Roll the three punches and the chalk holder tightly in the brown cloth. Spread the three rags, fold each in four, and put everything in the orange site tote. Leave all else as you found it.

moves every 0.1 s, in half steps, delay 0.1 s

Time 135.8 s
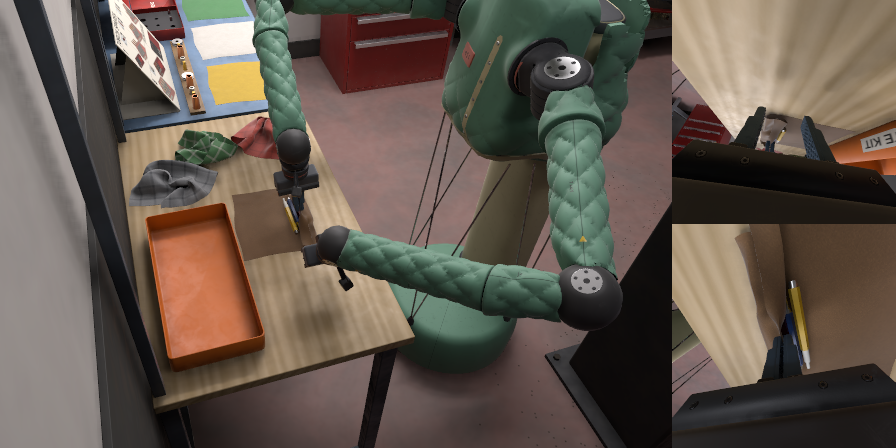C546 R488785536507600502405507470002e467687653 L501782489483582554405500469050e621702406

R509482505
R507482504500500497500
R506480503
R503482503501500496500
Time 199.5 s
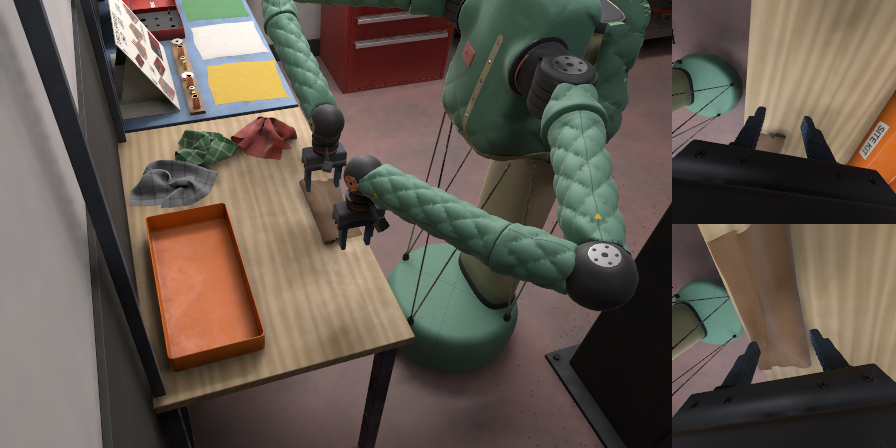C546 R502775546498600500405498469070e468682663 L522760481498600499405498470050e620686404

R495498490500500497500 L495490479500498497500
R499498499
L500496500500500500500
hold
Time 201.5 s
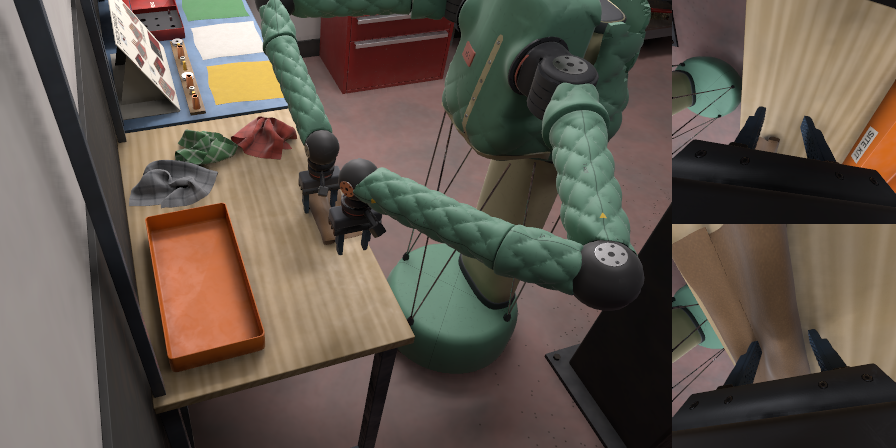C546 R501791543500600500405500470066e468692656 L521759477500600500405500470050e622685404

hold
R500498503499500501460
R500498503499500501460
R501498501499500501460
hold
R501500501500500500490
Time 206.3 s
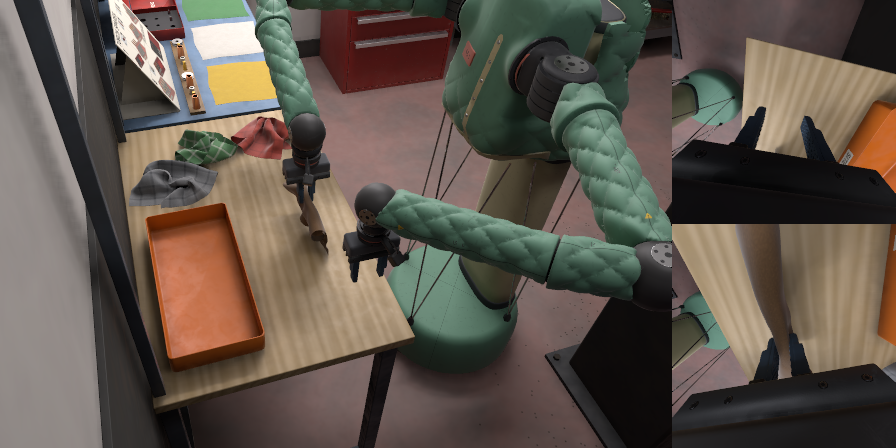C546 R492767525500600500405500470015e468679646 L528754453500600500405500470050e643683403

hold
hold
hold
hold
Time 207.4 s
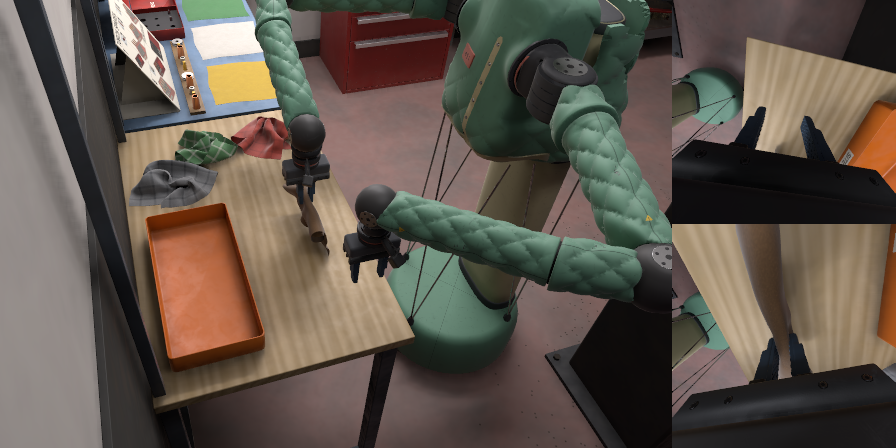C546 R492767524500600500405500470015e468681645 L528755452500600501405500470053e644685403

R502494453504500490500 L507504466513500504535
R503494449504500490500 L506506463514500505500
R500492449502500489500 L506506460516500506500
R499492448502500489500 L506504460517500505500
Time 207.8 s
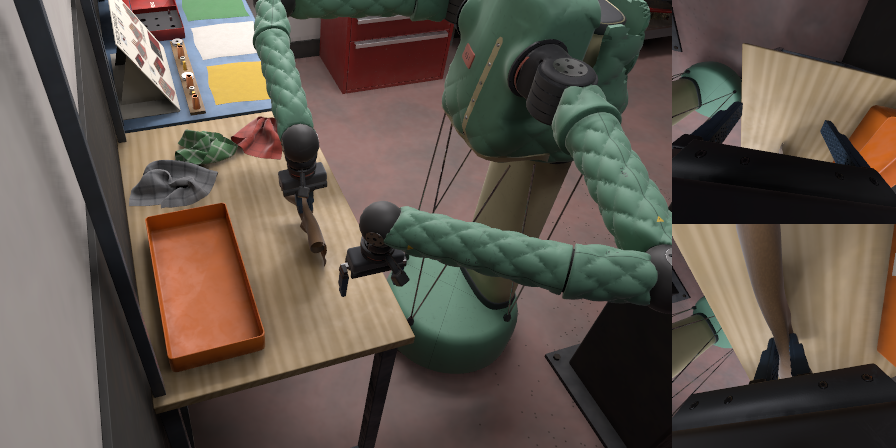C546 R492766515507600503405508470015e469683635 L529756445497599510405500470110e651685403

R499492448502500489500 L506502460517500505500
R500492449504500490500 L506504460516500506500
R501492448502500489500 L506504460516500506500
R501492448502500489500 L506504460516500506500
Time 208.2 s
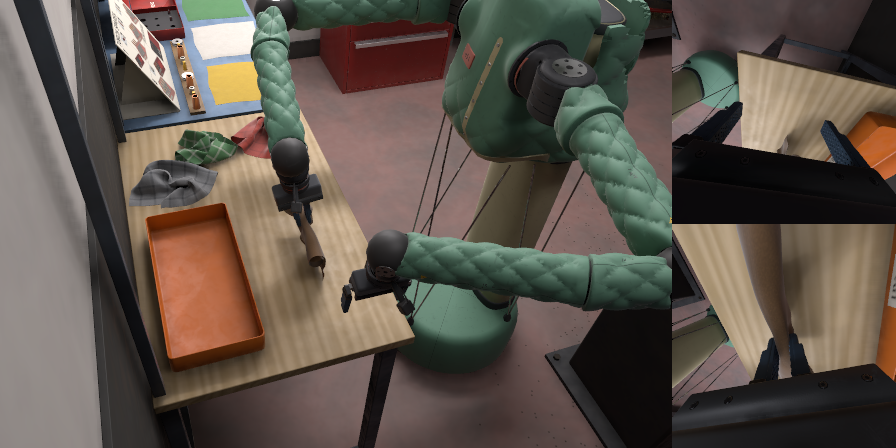C546 R491766503516599505406517470015e471687625 L530758436494597522405501470110e658685404

R501494448502500489500 L504506463516500506500
R501494448505500488500 L501510466517500505500
R500494449505500488500 L495514466517500505500
R501494448504500487500 L493516466519498506500
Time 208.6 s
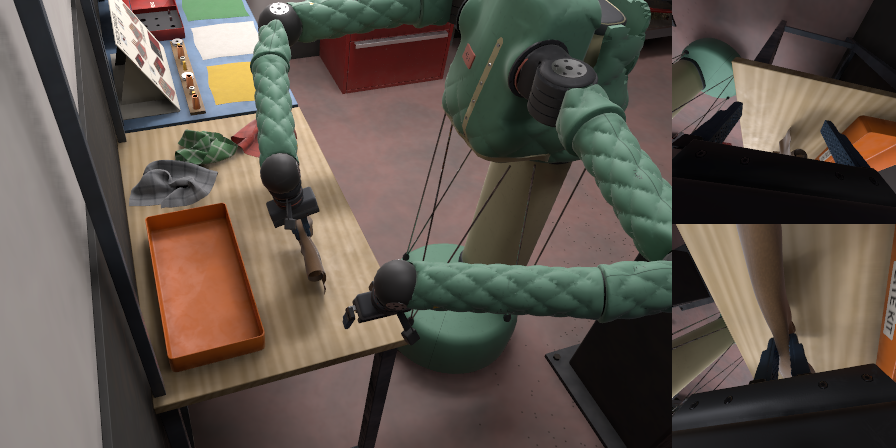C546 R491766492524597508408526471015e474690613 L531760428490594534405500470110e661686405

R502494450502500489500 L490518469519498506500
R503494449502500489500 L490518469519500506500
R501494448504500487500 L487518470517500508500
R501494448504500487500 L487520470517500508500
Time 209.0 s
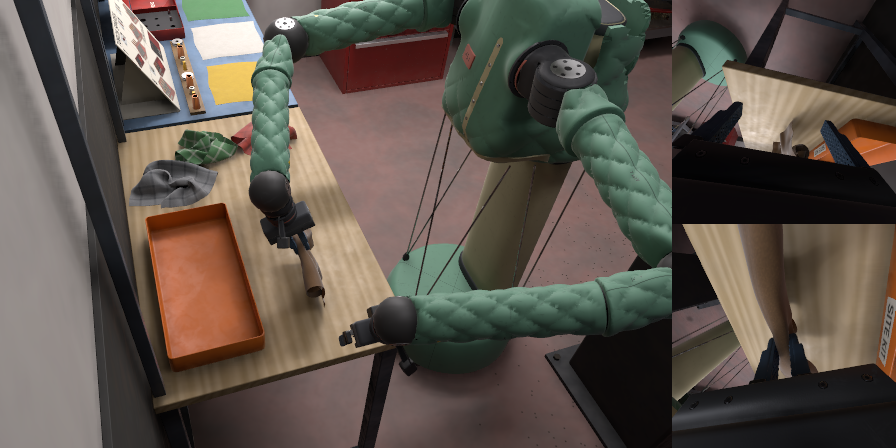C546 R491766480533594511411535471015e479694601 L528764420486587546405501470110e660687404

R501494448504500487500 L489518471519500506500
R502494450504500487500 L489518471519500506500
R503494452504500490500 L489516474516500506500
R502494456504500490500 L490512478514500505500e456508495
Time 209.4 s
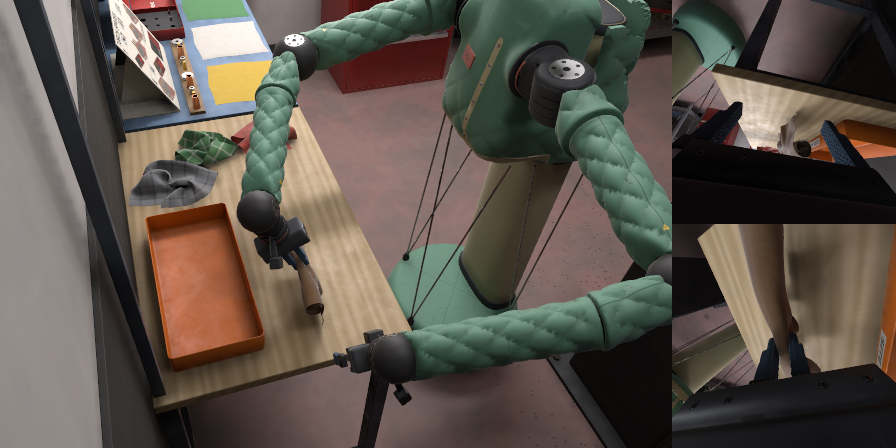C546 R491766469542590514415544473015e486698587 L526769414482580558405501470110e656689404

R503494470 L495506488510500504500
R502494486501500496500 L498500493
L501498501501500501500
L502496504
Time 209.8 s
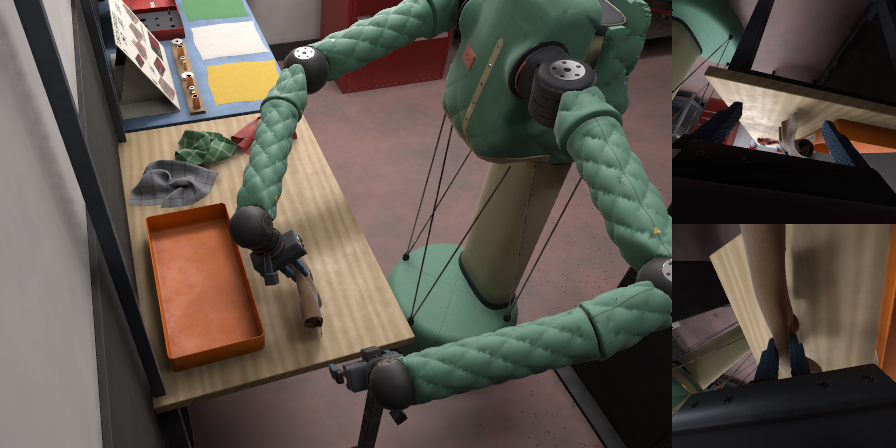C546 R491766461547587515417549474015e492699578 L524772409480574564405500470110e653689404

R500494503
hold
hold
hold
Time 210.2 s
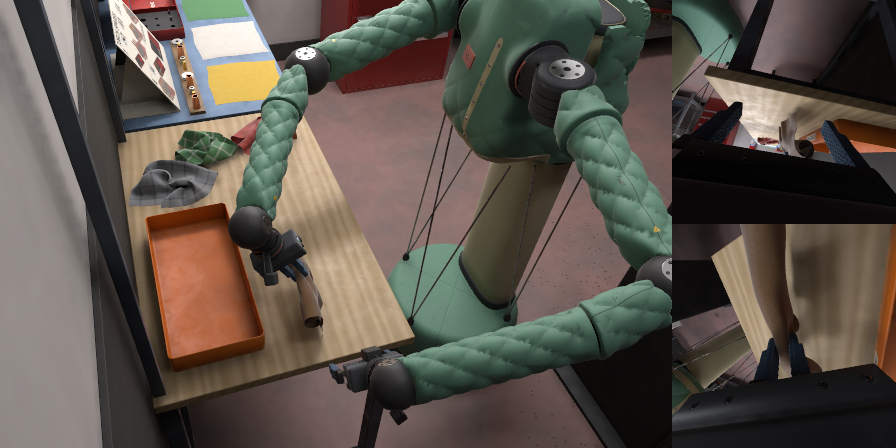C546 R491765461547587516417549473015e493700577 L524772410480574564405500470110e653689404

hold
hold
R502494504
hold
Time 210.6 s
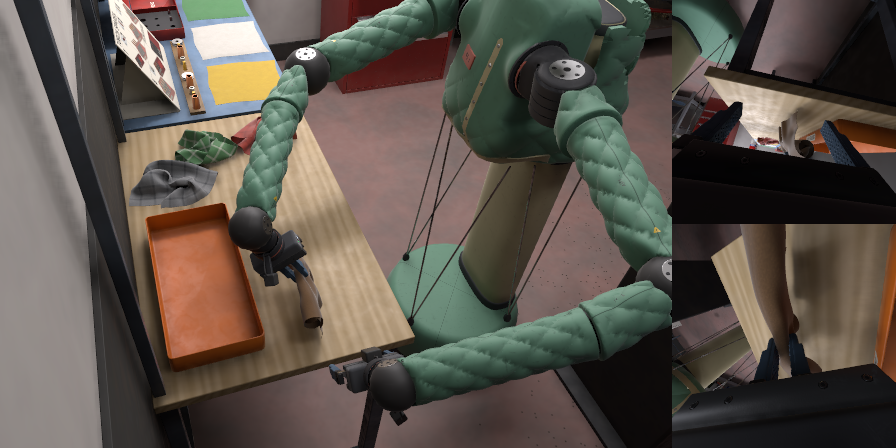C546 R491765461547587516417549473015e493700577 L524772410480574564405500470110e653689404

L501496501
R502494504
hold
hold
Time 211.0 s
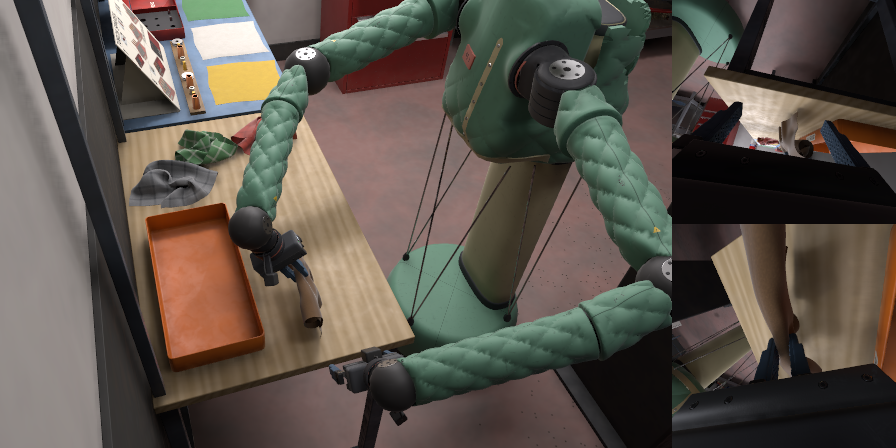C546 R491765461547587516417549473015e492700577 L524772409480574564405500470110e653689404

hold
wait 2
R504496504500500497500
R507498504
R513502506503502494500
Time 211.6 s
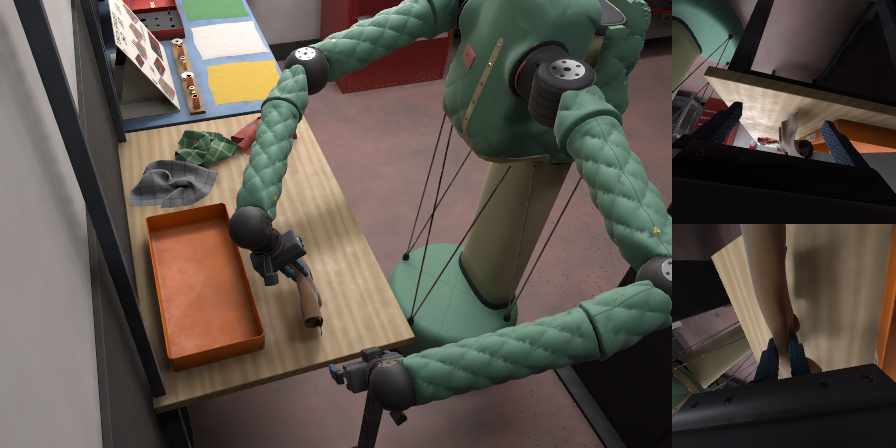C546 R492765461547587516417550473015e492700577 L524772409480574564405500470110e653689404

R517504508502502491500
R522508509502500489500
R523510510504500490500
R525510511504500490500
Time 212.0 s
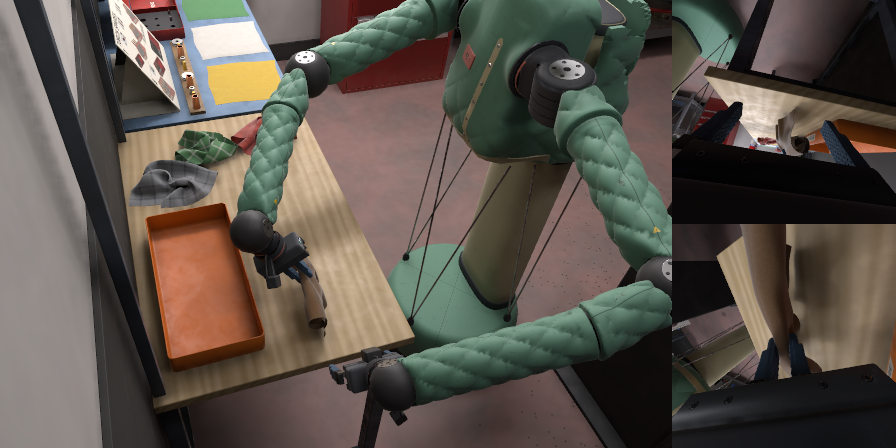C546 R495768462552584516420555475015e493703577 L524772409480574564405500470110e653689404

R525510511502500489500
R523510510502500489500
R523512510504500490500
R523512510505500488500
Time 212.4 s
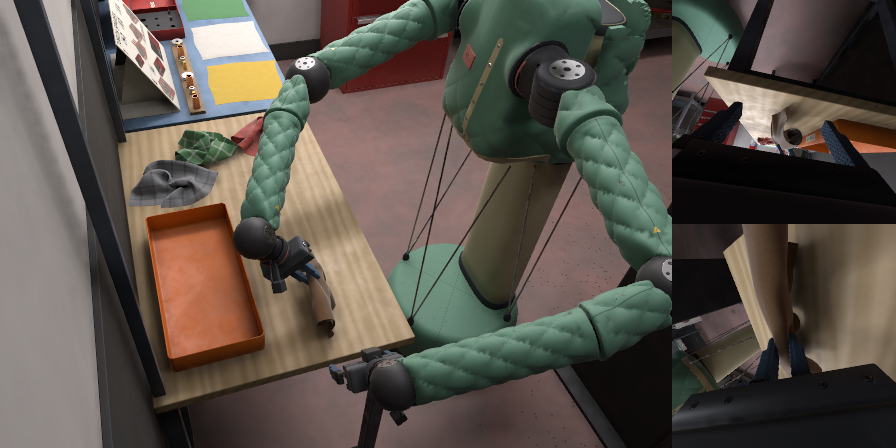C546 R499771464558579518424561476015e493707578 L524772409480574564405500470110e653689404

R523512510504500487500
R523510510504500487500
R523508510504500490500
R523510510504500490500
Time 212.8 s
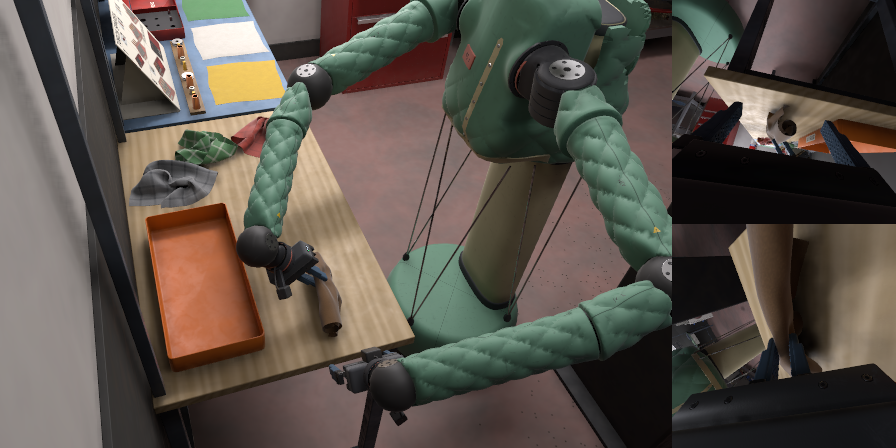C546 R504774465564574520430567478015e494712578 L524772409480574564405500470110e653689404

R523510510502500489500
R523510510502500489500
R523510510504500490500
R523510510505500488500
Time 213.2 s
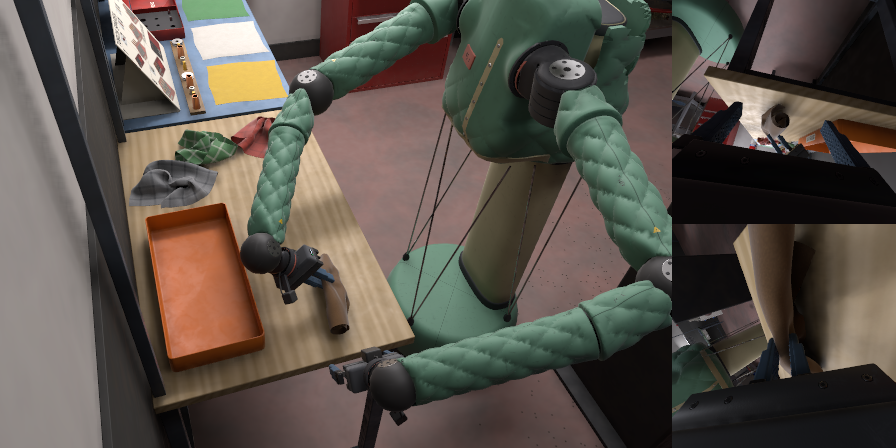C546 R508778466570569522435573479015e495717578 L524772409480574564405500470110e653689404

R523508510505500488500
R525510511502500489500
R523508510502500489500
R520508510504500490500
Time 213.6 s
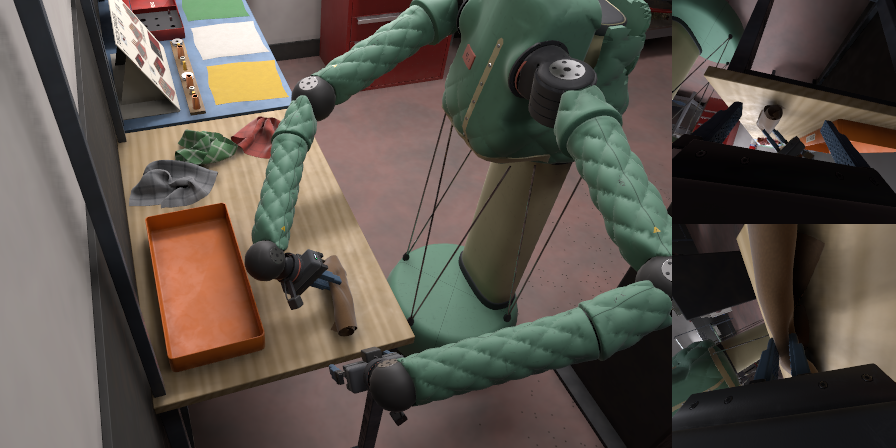C546 R513781468574562523440578481015e497721578 L524772409480574564405500470110e653689404

R519506509502500491500
R516504509503500494500
R510500507501500496500
hold
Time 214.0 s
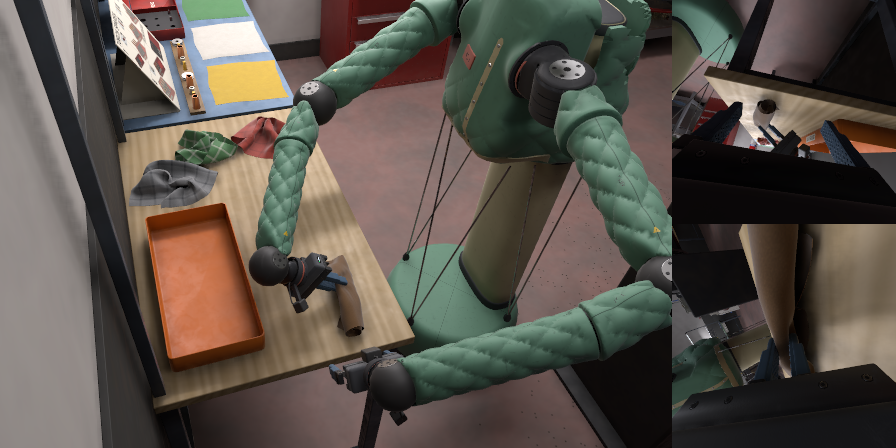C546 R517783469578558525445582483015e498725579 L524772409480574564405500470110e653689404

hold
hold
hold
hold
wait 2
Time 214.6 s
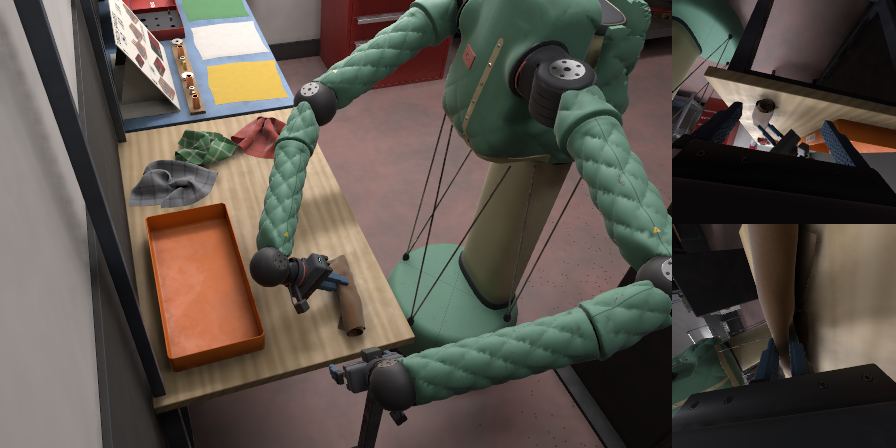C546 R517783469578557525446582483015e498726579 L524772409480574564405500470110e653689404

hold
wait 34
R503496503
R504498504
R507498504
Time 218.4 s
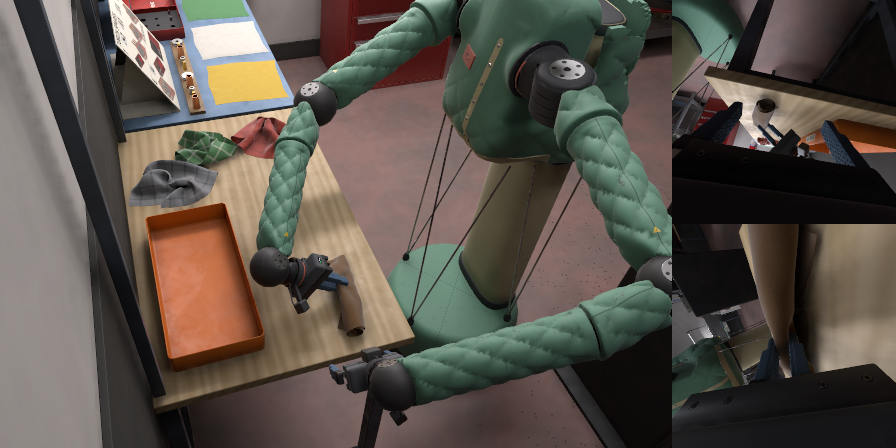C546 R517783469578557525446582483015e498726579 L524772409480574564405500470110e653689404

R506498505
R506500505
R506500505
R509498505
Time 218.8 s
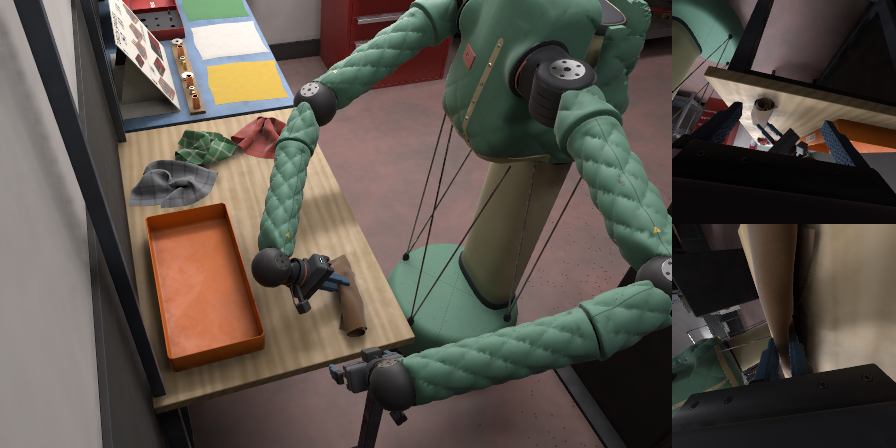C546 R518784470578557525446582483015e498726579 L524772409480574564405500470110e653689404

R509498505
R509500505e516498476
R507500504e517498475
R506498503
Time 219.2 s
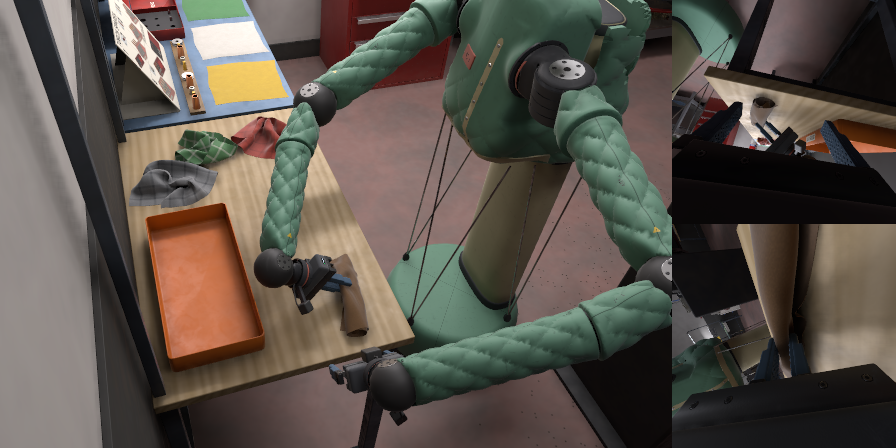C546 R520785470578557525446582483014e498726580 L524772409480574564405500470110e653689404

R506500503499500501500
R506502505
R502494504500500500500
R500494503
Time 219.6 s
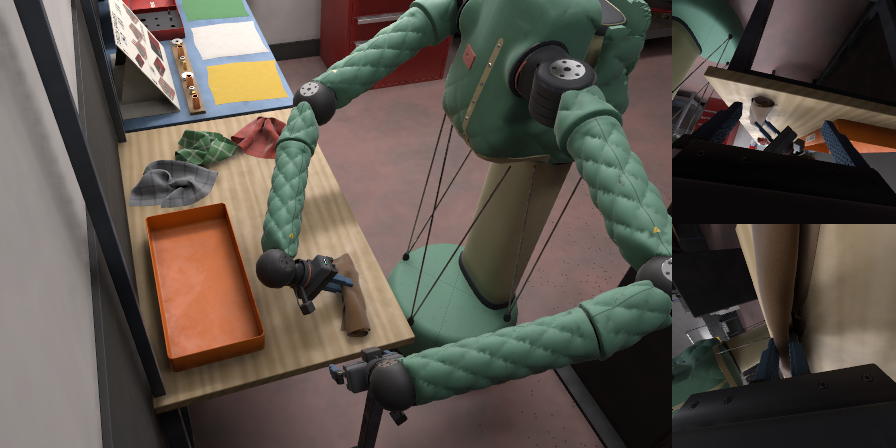C546 R520785470578557525445582483015e498726580 L524772410480574564405500470110e653689404

hold
hold
hold
hold
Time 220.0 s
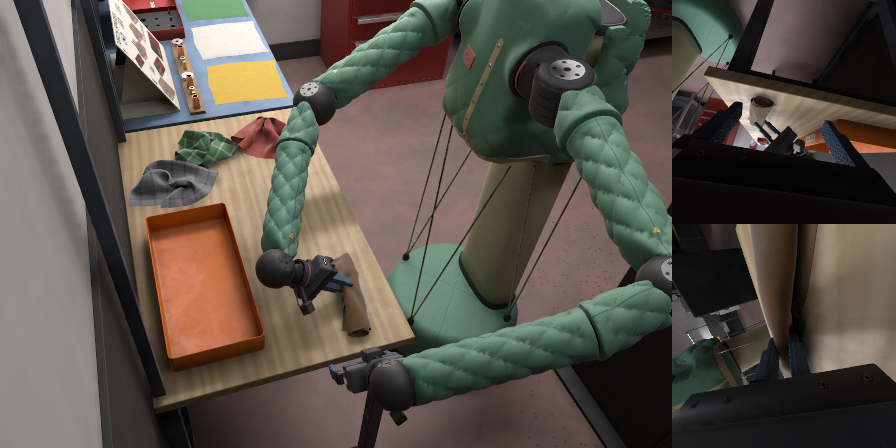C546 R520785470578557525445582483014e498726580 L524772409480574564405500470110e653689404

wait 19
R502498504500500500511
R504500504
R504500504
R504500504
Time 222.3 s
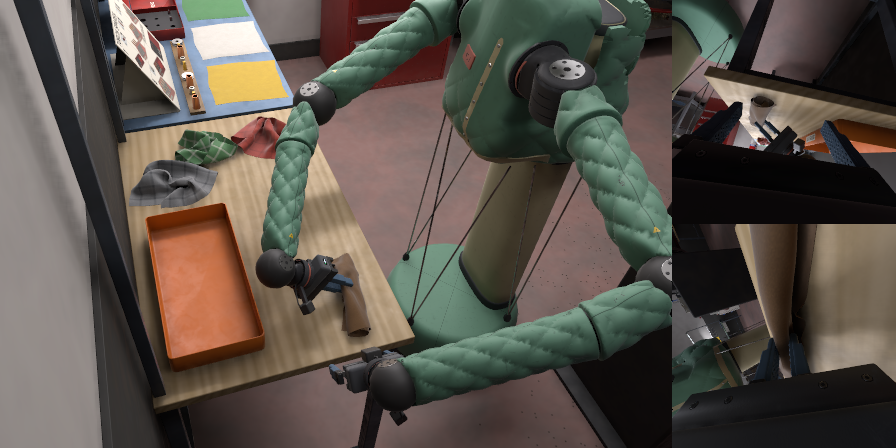C546 R520786470578557525445582483020e498726580 L524772409480574564405500470110e653689404

hold
hold
hold
hold
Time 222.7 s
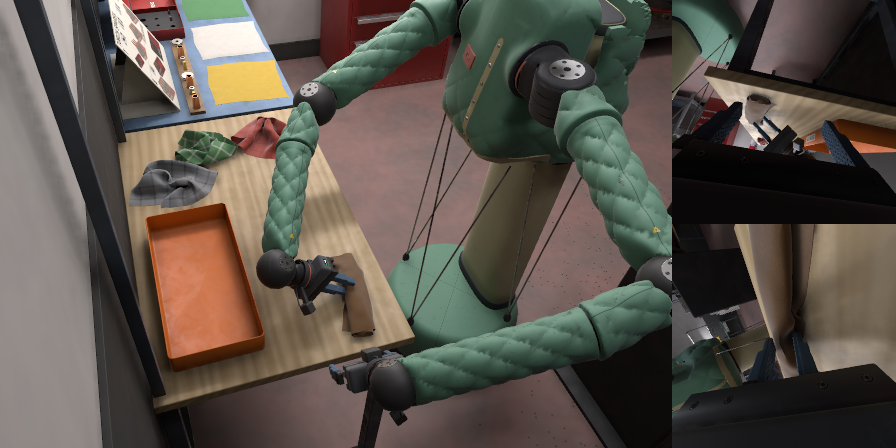C546 R521786470578557525445582483026e498726580 L524772409480574564405500470110e653689404

hold
hold
hold
hold
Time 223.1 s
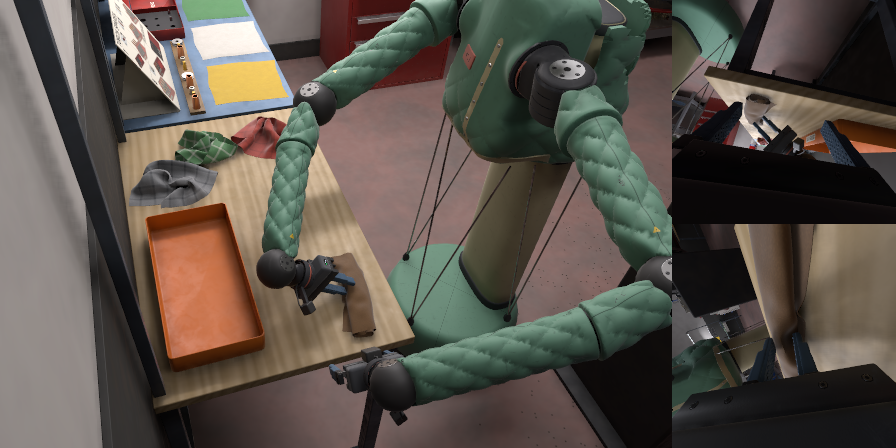C546 R521786470578557525445582483025e498726580 L524772409480574564405500470110e653689404

hold
R500496503
R499494501
R493490499
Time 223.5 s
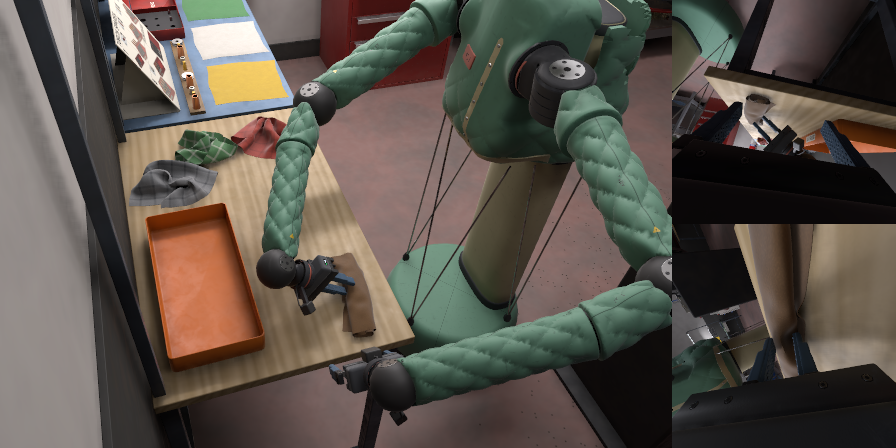C546 R520786470578557525445582483025e498726580 L524772409480574564405500470110e653689404

R489486498
R486484498
R484484499
R484484499
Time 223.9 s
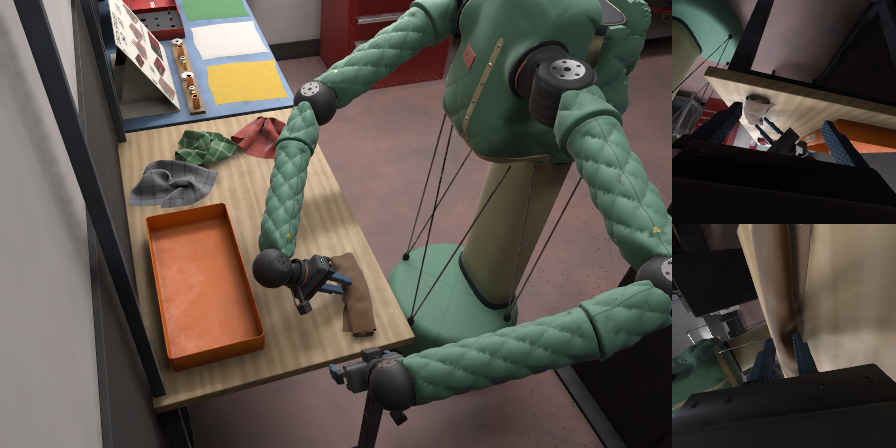C546 R518784469578557525445582483025e498725579 L524772409480574564405500470110e653689404

R486484498
R486484498497500503500
R486484498497500506500
R487484499496500510500
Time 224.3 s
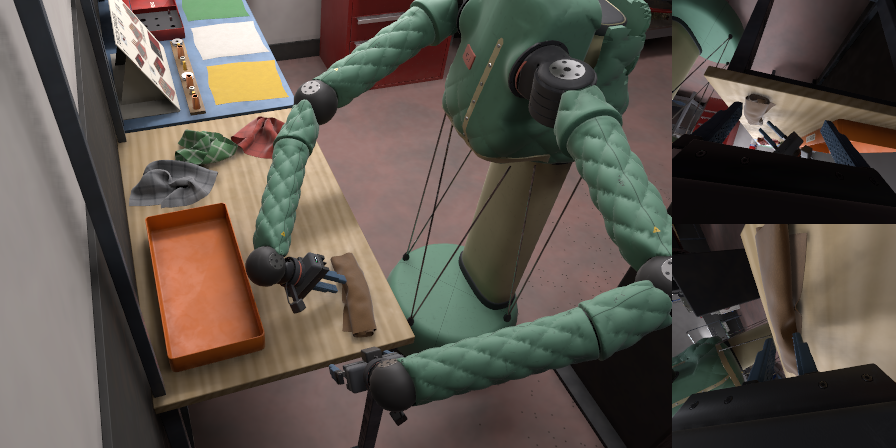C546 R514781468578558525445582482025e498723577 L524772409480574564405500470110e653689404

R487482499496500513500
R486482498495500514500
R487482499494498516500
R487482499494498516500
